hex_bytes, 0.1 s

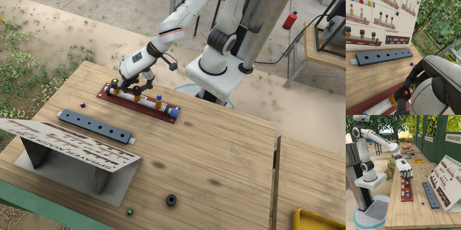R -90 678 560, 1 100 -1, -96 1 -26, 14, tips 24 41 154, 25 90 156, 9 64 89, -14 61 79, -31 60 72. Camera 767, 8 83 55, 100 -9 0

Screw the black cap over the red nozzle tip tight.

7FE7FB7FF8027FC9BAFFF800800800800800800800800800800800800800800800
